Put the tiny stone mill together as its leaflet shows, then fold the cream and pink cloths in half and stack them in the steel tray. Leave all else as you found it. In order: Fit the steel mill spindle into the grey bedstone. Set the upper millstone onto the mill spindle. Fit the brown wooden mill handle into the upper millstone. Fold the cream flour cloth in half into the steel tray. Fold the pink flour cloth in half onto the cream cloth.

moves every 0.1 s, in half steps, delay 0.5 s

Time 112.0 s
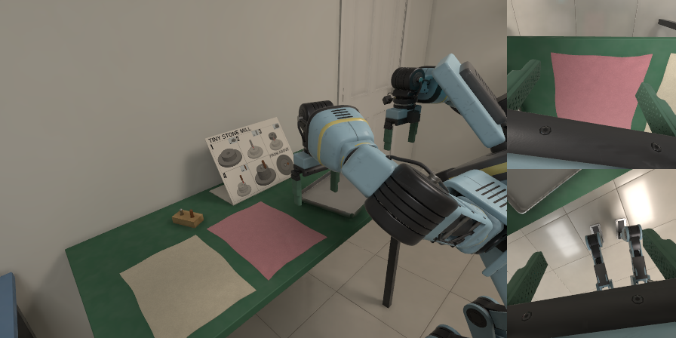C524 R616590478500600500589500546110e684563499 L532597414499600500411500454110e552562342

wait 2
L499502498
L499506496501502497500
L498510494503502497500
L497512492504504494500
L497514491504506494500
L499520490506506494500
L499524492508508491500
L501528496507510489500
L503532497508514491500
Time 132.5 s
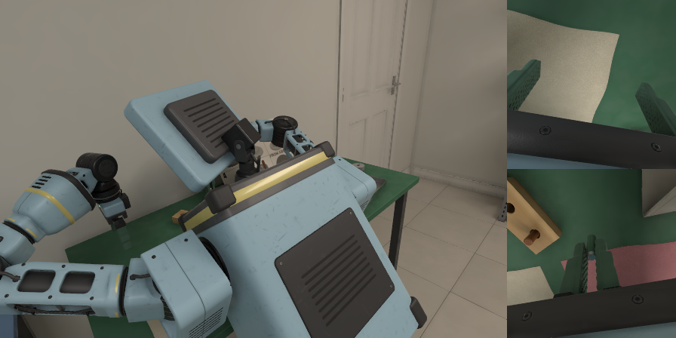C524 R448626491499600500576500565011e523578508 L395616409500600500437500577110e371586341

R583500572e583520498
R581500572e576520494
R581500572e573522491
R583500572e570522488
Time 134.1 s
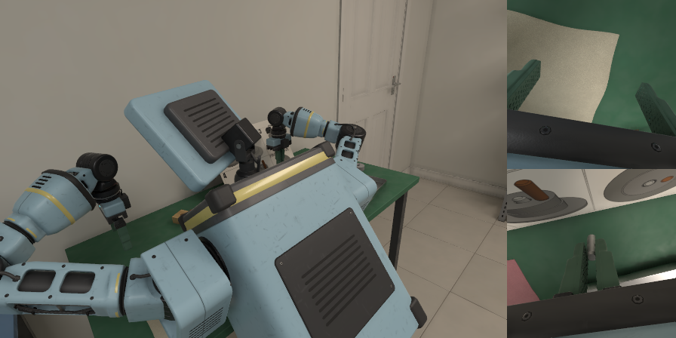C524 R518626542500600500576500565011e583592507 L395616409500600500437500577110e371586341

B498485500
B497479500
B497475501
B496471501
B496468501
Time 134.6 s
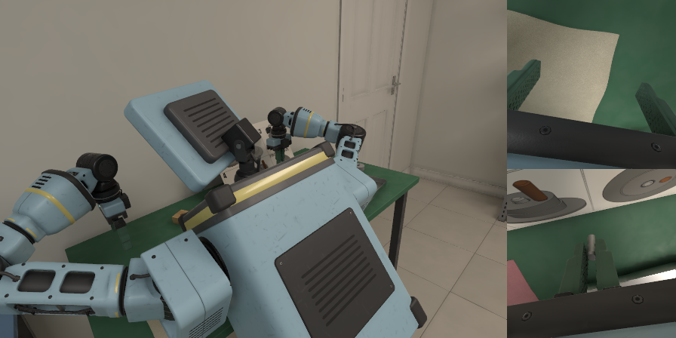C524 R519626542500600500576500565011e584592508 L395616409500600500437500577110e371586341

B496466500
B496465500
B495465500
B495467501
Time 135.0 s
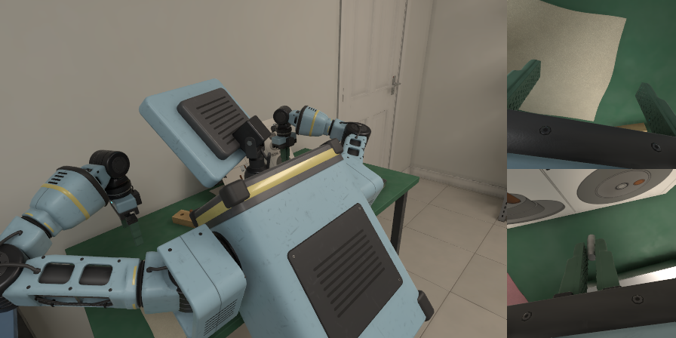C524 R526626547500600500576500565011e591592512 L403616414500600500437500577110e378586345

B496470501
B497474501
B498478500
B498484500
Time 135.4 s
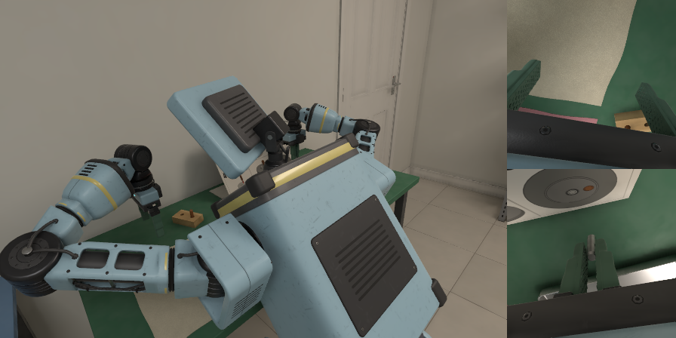C524 R538626555500600500576500565011e603592521 L415616422500600500437500577110e391586353

B498489500
hold
hold
hold
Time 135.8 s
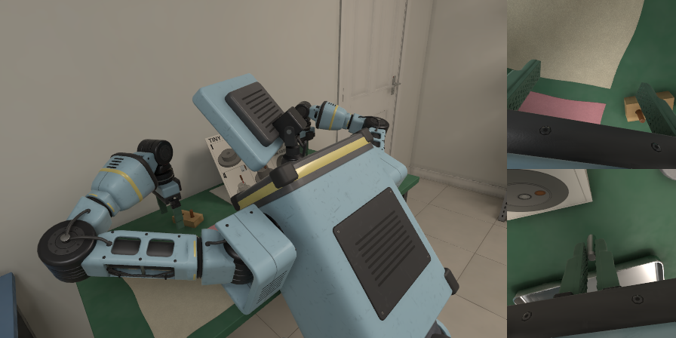C524 R549626563500600500575500566011e614592528 L427616429500600500436500577110e402586360

hold
hold
R506500523
R510502549
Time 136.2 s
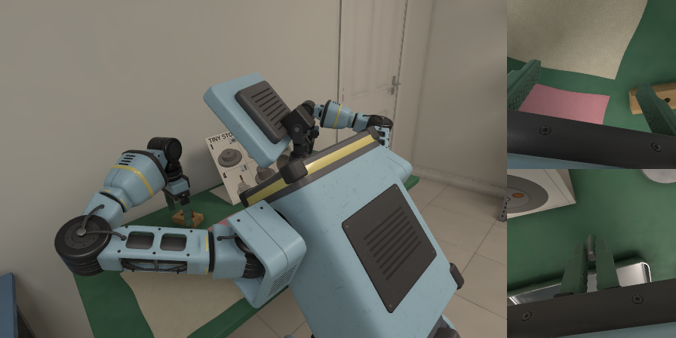C524 R554626565500600500575500566011e619592531 L431616432500600500436500577110e407586363

R514502573
R516502592
R518502599
R517504597
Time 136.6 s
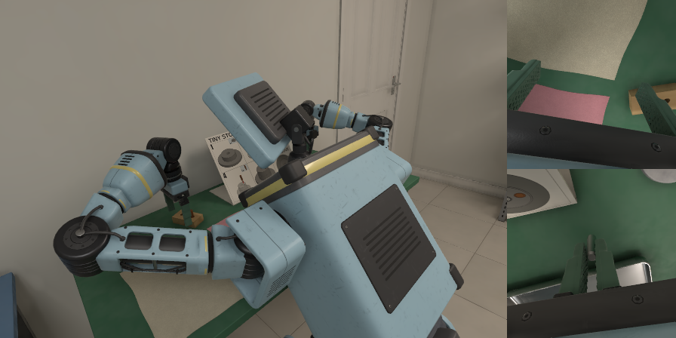C524 R553626565500600500575500566011e618592531 L431616432500600500436500577110e407586363

R518508593e442490515
R516514585e437490512
R512520561
R506526536
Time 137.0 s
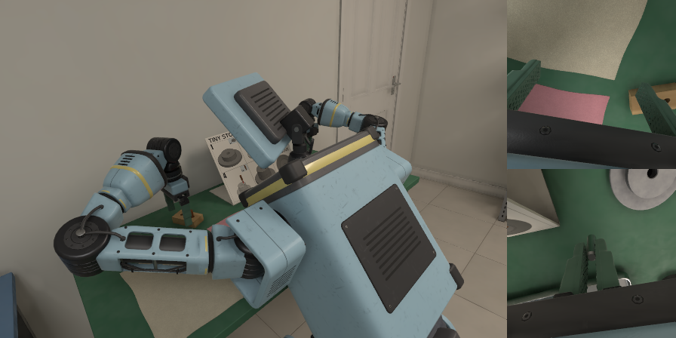C524 R557626580500600499575500566011e613591533 L431616432500600500436500577110e407586363

R503520516
hold
hold
hold
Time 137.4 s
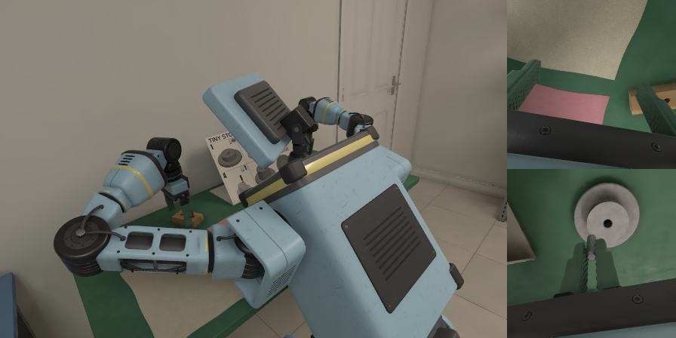C524 R561629600500600499575501566011e600590537 L431616432500600500436500577110e407586363

hold
R511500490
R523500482
R519498487
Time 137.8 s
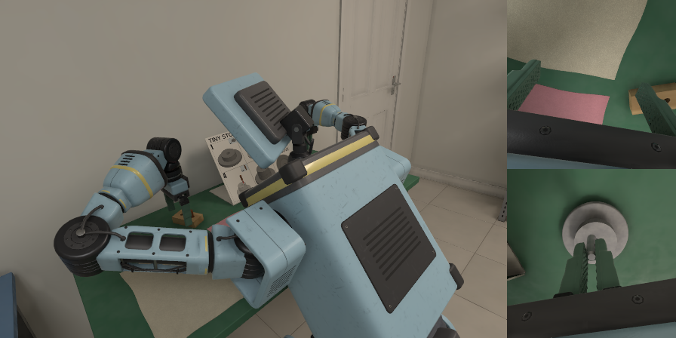C524 R562633605500600500575500566011e596591538 L431616432500600500436500577110e407586363

R507498496
hold
hold
R500512500
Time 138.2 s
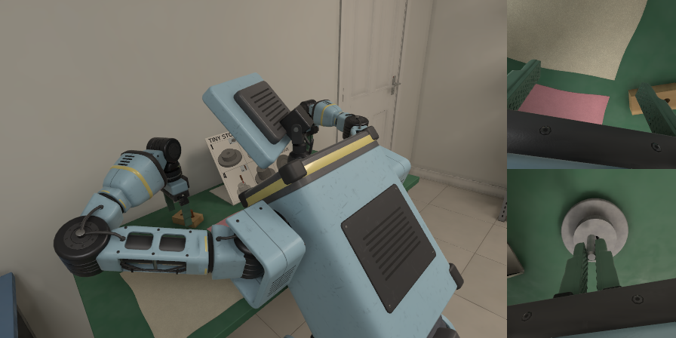C524 R563633604501600500575499566011e598591537 L431616432500600500436500577110e407586363

R500524500
R500530500
R500530500
R500526500
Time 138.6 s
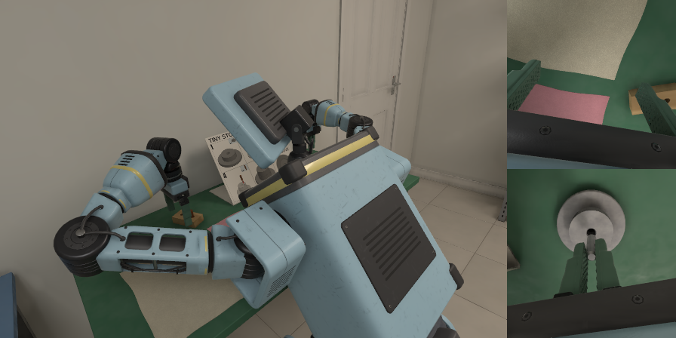C524 R565632602500600500575500566011e602592537 L431616432500600500436500577110e407586363

R500520500
R500512500
hold
hold
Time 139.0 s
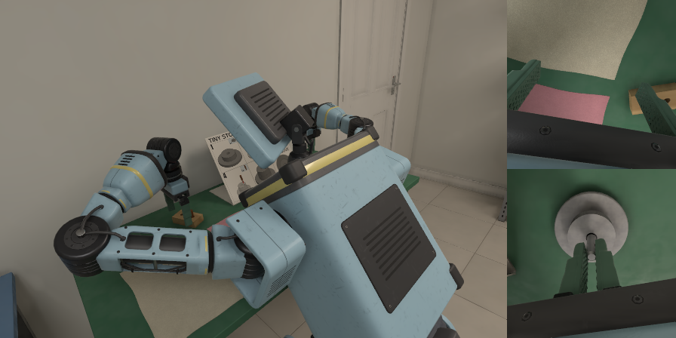C524 R565637602500600500575499566011e603593537 L431616432500600500436500577110e407586363

R500502500500500500510
hold
R500498500500500500517
R502488499
R509468495500500500504
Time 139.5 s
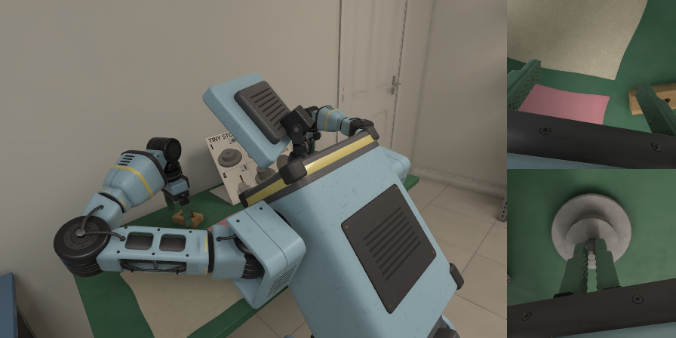C524 R565641602500600500575499566011e604595537 L431616432500600500436500577110e407586363

R522442484
R542442469500500500510e549478482
R565468453
R578492443498500501509
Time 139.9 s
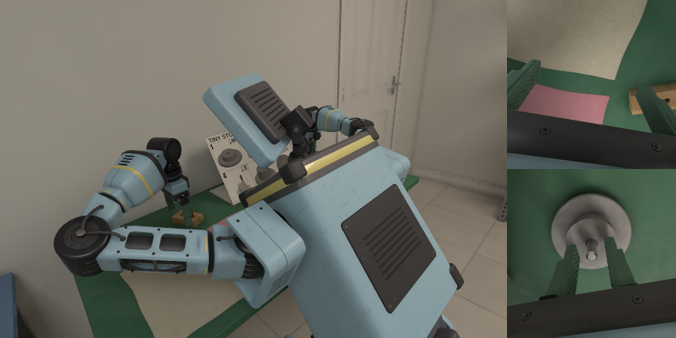C524 R565640602500600500575499566030e604595537 L431616432500600500436500577110e407586363

R582502441
R581502440498500501509
R581500440
R579502440500500500510
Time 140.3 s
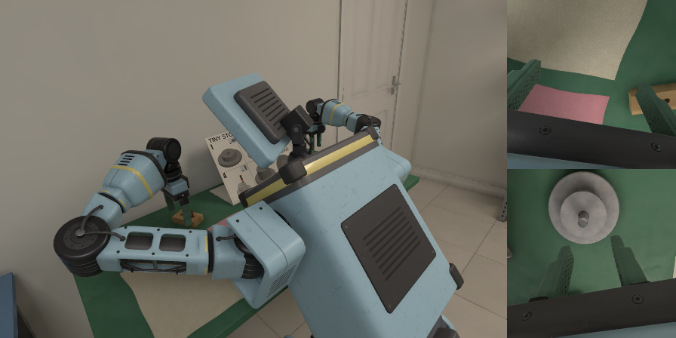C524 R572630597500600501575499566044e609592535 L431616432500600500436500577110e407586363

R579504440
R581504440497502499509
R579508440
R566518451498500501503e548520442 Le501500502
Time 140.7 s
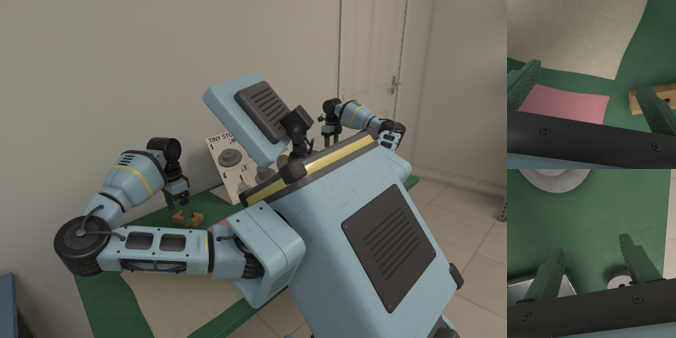C524 R589630584500600500575500566062e629597525 L431616432500600500436500577110e407586363

R546530468
R524528484
R508514493
hold
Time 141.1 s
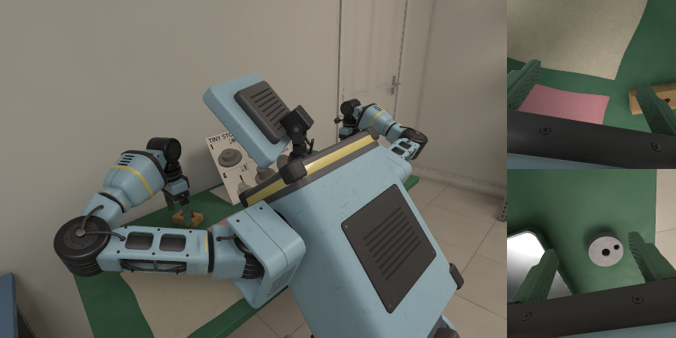C524 R607631571500600500576500565081e644604513 L431616432500600500436500577110e407586363

hold
R496534508500500500496
R496568514
R499570509
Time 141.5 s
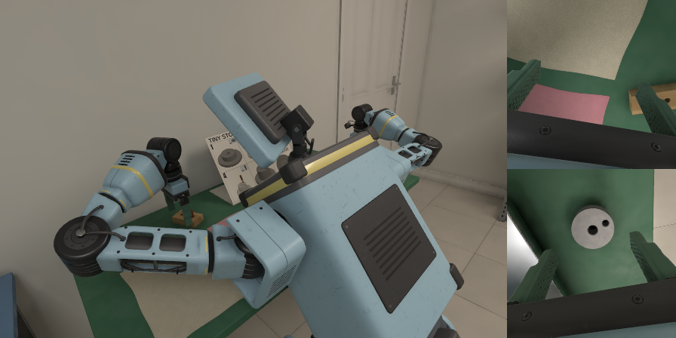C524 R615636564500600500576500565084e652608503 L431616432500600500436500577110e407586363

R499550503
R498526501
hold
hold
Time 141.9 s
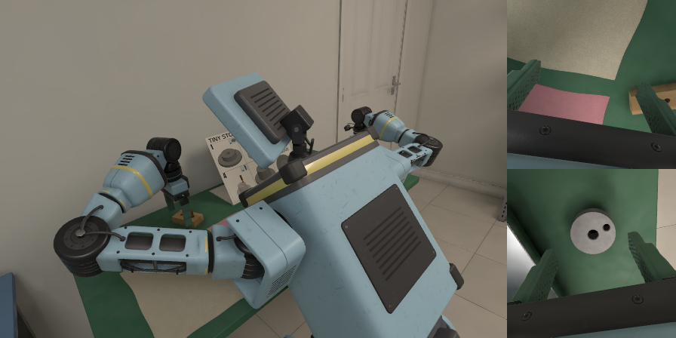C524 R615641565500600500576500565080e653608503 L431616432500600500436500577110e407586363

R500500500500500500460
R500500500500500500460
R500500500500500500460
R500500500500500500460
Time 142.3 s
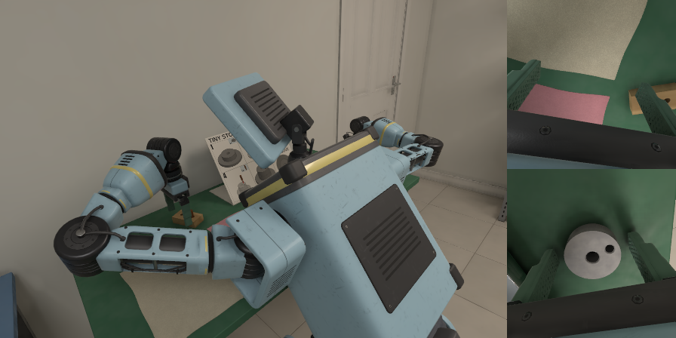C524 R614650566500600500576500565080e654608501 L431616432500600500436500577110e407586363

R500500500500500500490
R500500500500500500490
R500500500500500500490
hold
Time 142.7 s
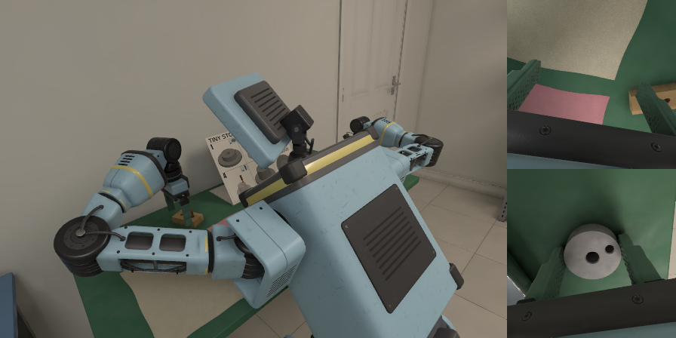C524 R614650566500600500576500565058e654608501 L431616432500600500436500577110e407586363

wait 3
R500476500
R499450503
R488428508
R474420517
R452438535
R432466550
R421486555
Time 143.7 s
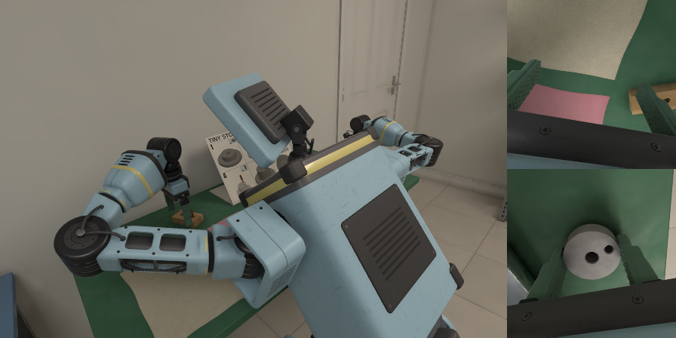C524 R615647566500600500576500565057e653608502 L431616432500600500436500577110e407586363

R419496556
R419500556e432478554 Le500502500
R419500556
R418498559
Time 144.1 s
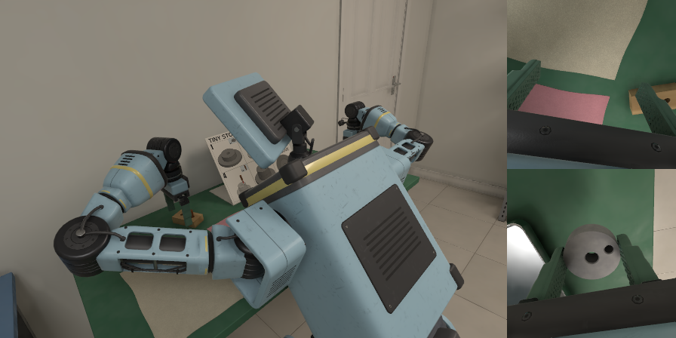C524 R607633572500600500576501565057e648605510 L431616432500600500436500577110e407586363

R418502559
R420500558
R423500555e406482535
R440508543e426488524
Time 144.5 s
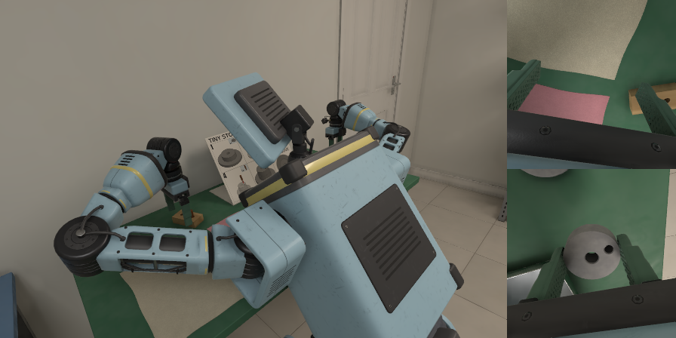C524 R589632584500600499576501565057e633600523 L431616432500600500436500577110e407586363

R463512527e453496511
R485510513
hold
R500500500
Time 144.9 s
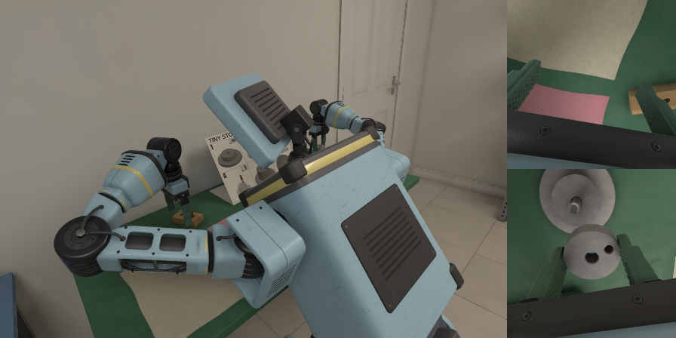C524 R572632597500600499576501565057e614597534 L431616432500600500436500577110e407587363

hold
hold
hold
R500510500
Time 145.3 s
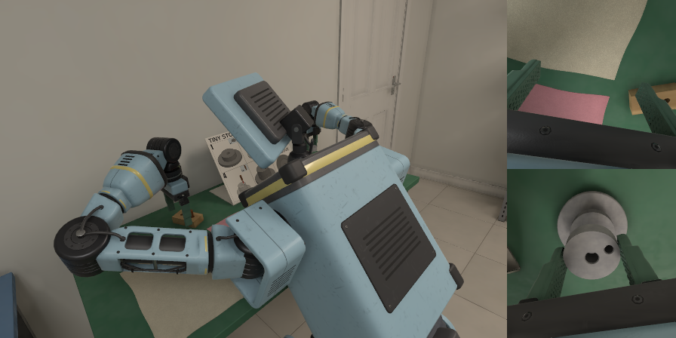C524 R565634603500600500576500565057e602595537 L431616432500600500436500577110e407587363

R501522502
R501532502
R500534500
R502530499
R502524499
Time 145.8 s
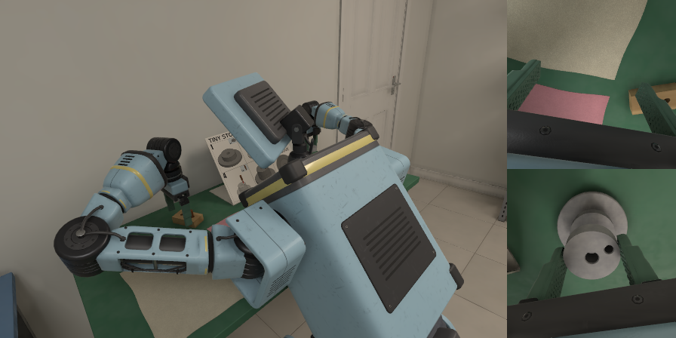C524 R565634603500600500576500565057e602595537 L431616432500600500436500577110e407587363

R500512500
hold
hold
hold
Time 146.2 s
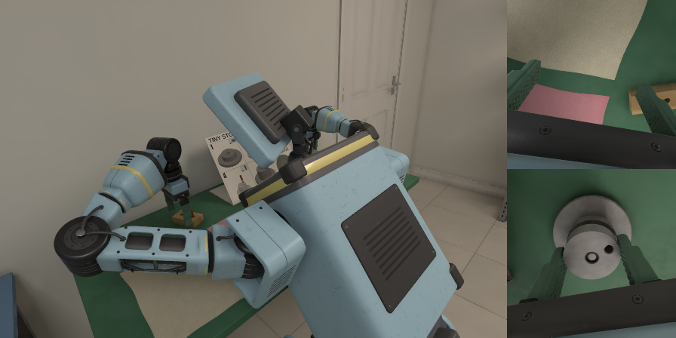C524 R565641603500600500576500565057e603598537 L431616432500600500436500577110e407587363

R500502500500500500519
R500490500
R501472497500500500512
R497440484
R493420465500500500496
R489434436e537478486
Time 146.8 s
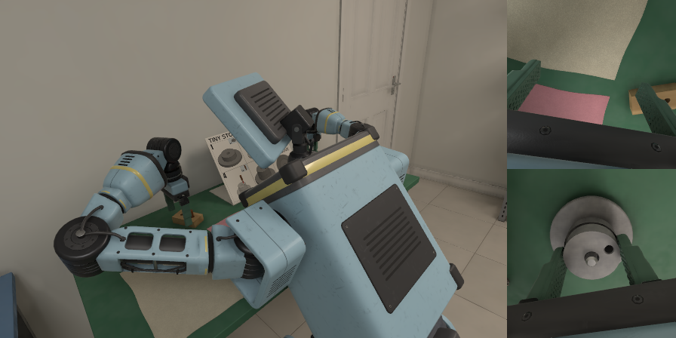C524 R565643603500600500576500565057e603599537 L431616432500600500436500577110e407587363

R488460411499500498497e555490482
R484476400e554498480
R477482398498500501497
R467488399
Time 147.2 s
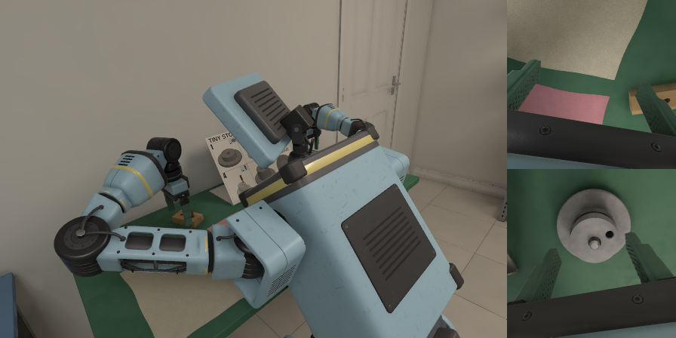C524 R564634600500600500576500565070e604597537 L431616432500600500436500577110e407587363

R455492403
R441496410
R431500418498500501496
R423506426e460486513
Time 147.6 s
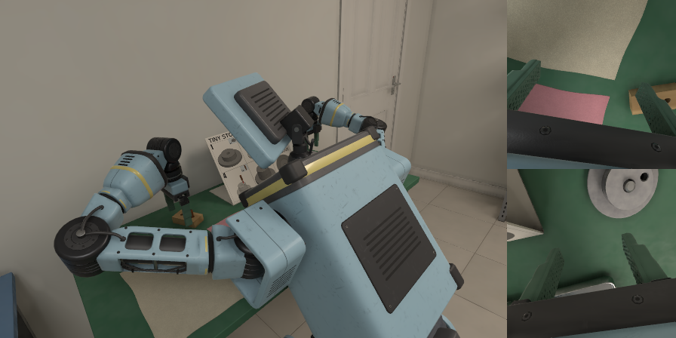C524 R561625581500600501576499565064e614594533 L431616432500600500436500577110e407587363

R420508430
R417506433
R417506433
R417508433
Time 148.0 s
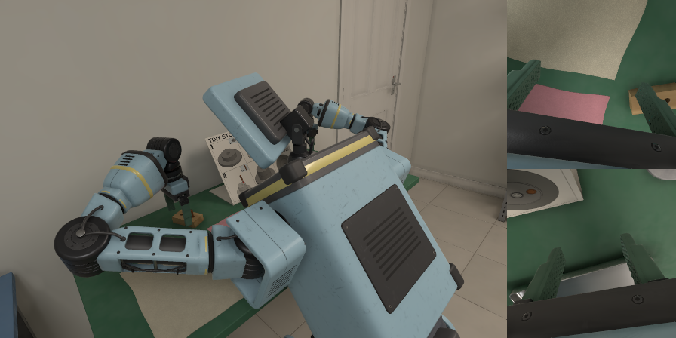C524 R550623561500600501576500565060e616595532 L431616432500600500436500577110e407587363

R417508435500500500496e425484510
R417506435e420480505
R419506432e418484502
R419506432
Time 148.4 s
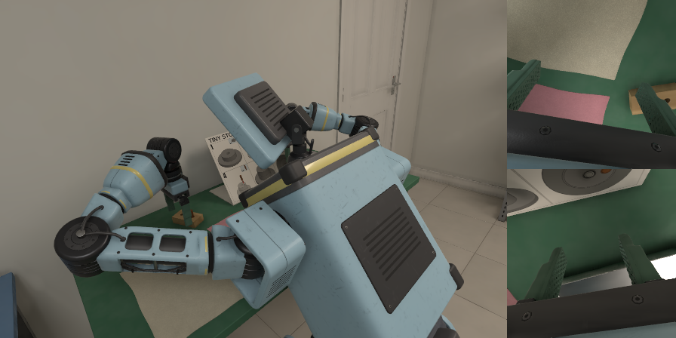C524 R532624546500600500576500565060e606592536 L431616432500600500436500577110e407587363

R417506435498500501497
R417506435
R417506433e412486481
R419506432
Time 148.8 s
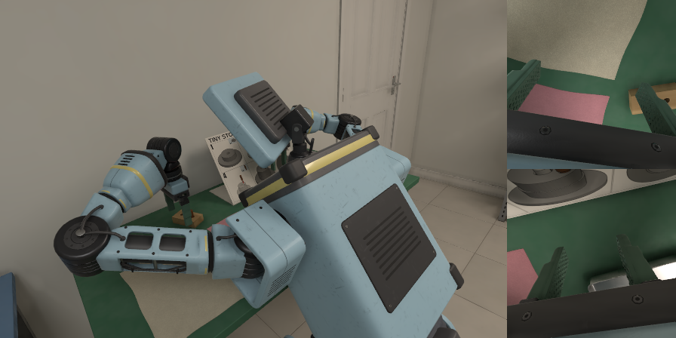C524 R513626532500600500576499565056e589589538 L431616432500600500436500577110e407586363

R419506434501500502497
R417508435
R420506436
R434506446
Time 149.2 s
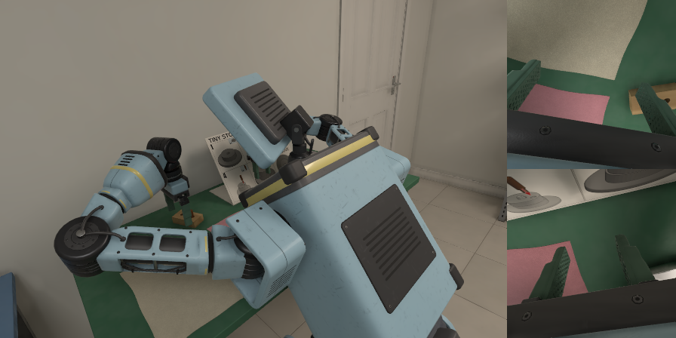C524 R495627517500600500576500565053e570587537 L431616432500600500436500577110e407587363

R451504461e452496469
R474502479e475490481
Re492498494
hold
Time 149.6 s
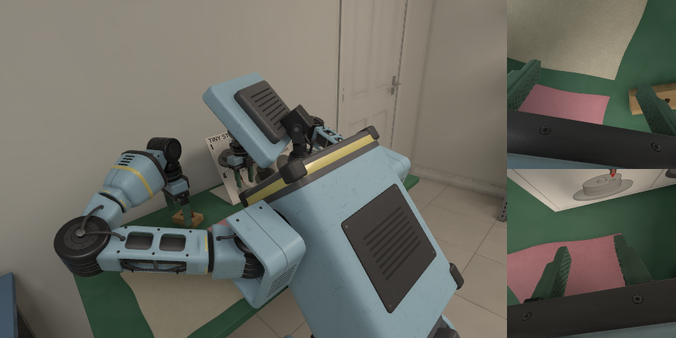C524 R476629502500600500576500565050e549585530 L431616432500600500436500577110e407586363

R501500502
B500501500
B501506500
B503513500
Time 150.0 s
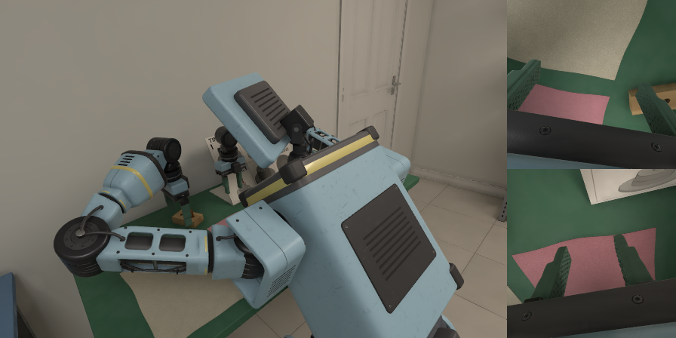C524 R467629495500600500576500565050e538584523 L431616432500600500436500577110e407587363

B504520500
B504522500
B504517500
B502508500
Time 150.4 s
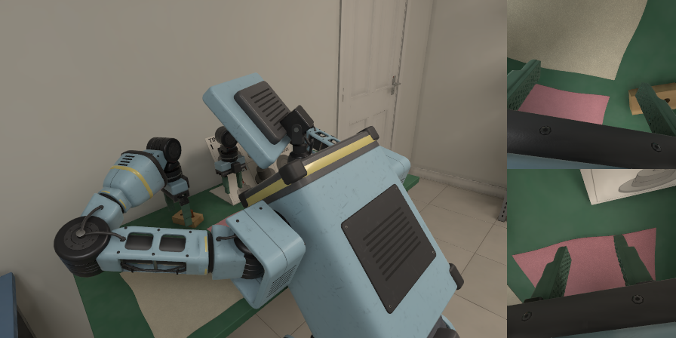C524 R467629495500600500576500565050e538585524 L431616432500600500436500577110e407587363

hold
B500500500
B500502500
B500503500
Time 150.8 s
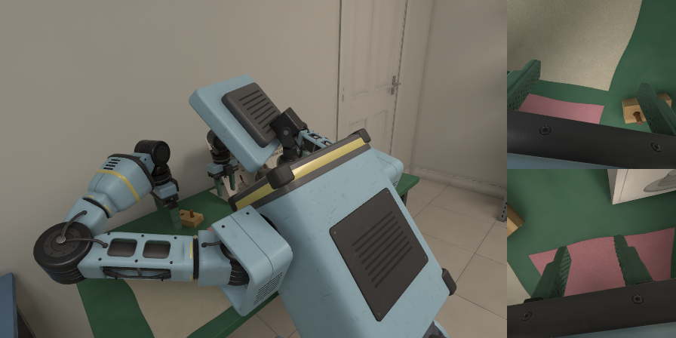C524 R459629491500600500576500565050e531585520 L423616427500600500436500577110e400587360

B501504500
B501505500
B501506500
B501506500
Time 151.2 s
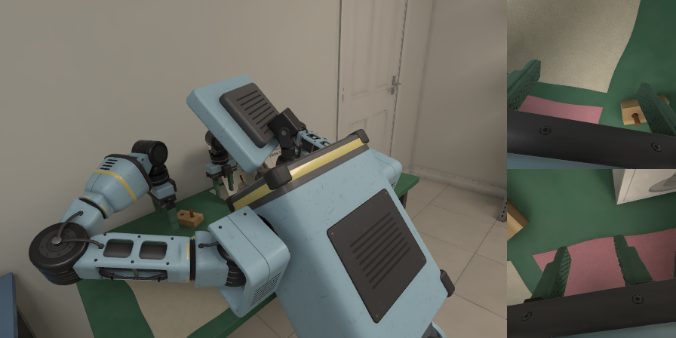C524 R459629491500600500576500565050e529585519 L422616427500600500436500577110e398587359

B502507500
B502508500
B502508500
B502508500
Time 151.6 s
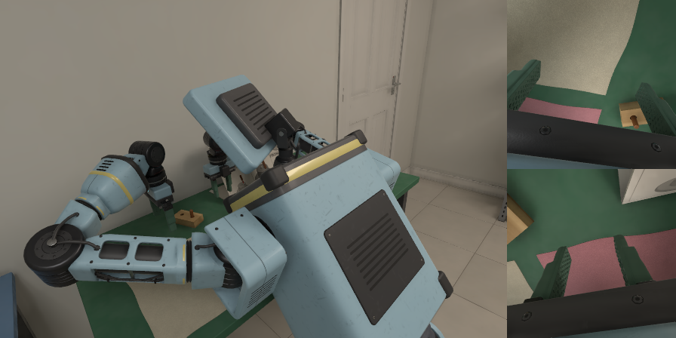C524 R457629490500600500576500565050e528585518 L421616426500600500436500577110e396587358

B502509500
B502510500
B502510500
B502510500
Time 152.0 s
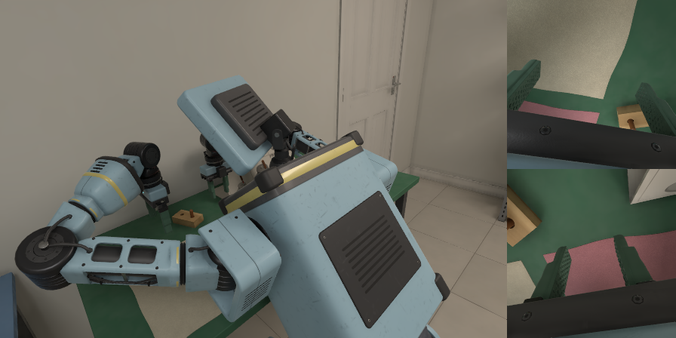C524 R454629488500600500576500565050e525585516 L418616425500600500436500577110e394587356

B502510500
B502511500
B502511500
B502510500
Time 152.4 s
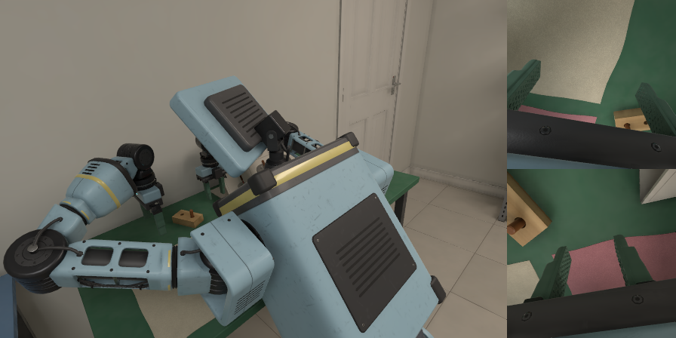C524 R450629486500600500576500565050e521585515 L414616422500600500436500577110e390587354

B502510500
B502510500
B502510500
B502509500
